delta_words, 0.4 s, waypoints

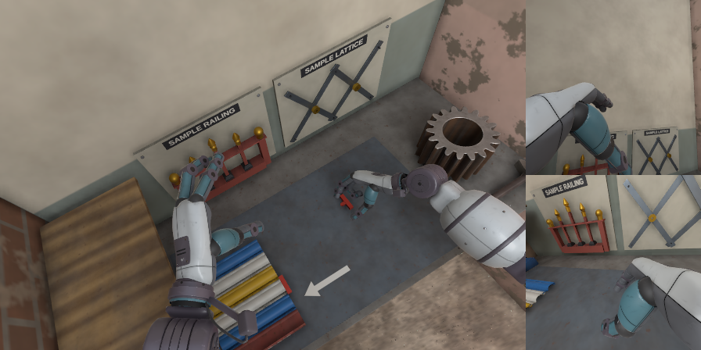R 116 950 430, -56 76 -33, -50 1 87, 43, tips 22 14 153, 21 102 155, 9 54 93. L -130 490 253, 37 54 75, 43 62 -66, 119, tips 21 14 152, 30 -130 154, 6 -130 154. Camera 1017, -14 85 50, 99 16 0

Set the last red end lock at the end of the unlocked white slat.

R right 26 down 25 away 43 tipaway 1 cw 1 open 1i500500500m500500500 L right 0 tipaway 0t500500500i500500500m500500500
